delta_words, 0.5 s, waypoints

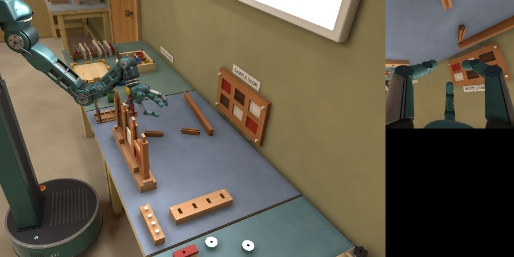R -116 754 1247, 78 62 -3, 47 -56 68, 58, tips 0 -38 152, 32 18 152, -32 19 152. Base. Camera 939, 2 57 82, 100 -4 0

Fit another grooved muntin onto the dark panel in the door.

R left 23 down 72 away 37 tipnear 17 ccw 26 tipleft 29 open 1t500500500i500500500m500499500 B500500500
